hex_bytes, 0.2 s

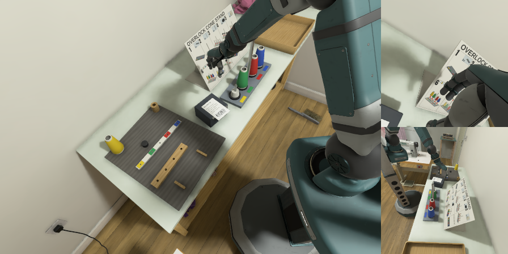R 41 626 697, 2 100 1, -48 0 88, 50, tips 15 14 124, 21 79 125, 4 79 126. Base. Camera 1636, -10 83 54, 99 11 0

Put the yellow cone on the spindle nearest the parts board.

A348088037FE7EB707794800800800800800800800800800800800800
